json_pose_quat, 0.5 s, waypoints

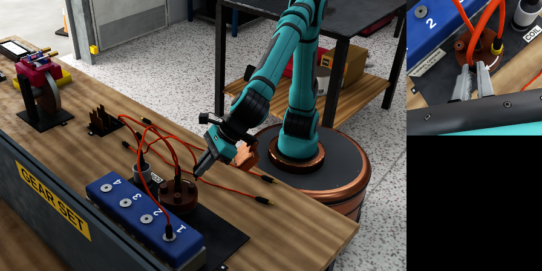R 730 469 155, 62 -6 -78, -10 -100 0, 10. Camera 1065 1336 929, -30 -76 -58, -93 38 -1
{"arm": {"position": [0.730, 0.469, 0.155], "rotation": [0.018, 0.942, -0.046, 0.332], "gripper": 0.010}}

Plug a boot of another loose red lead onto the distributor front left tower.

{"arm": {"position": [0.744, 0.467, 0.139], "rotation": [0.011, 0.941, -0.027, 0.338], "gripper": 0.000}}
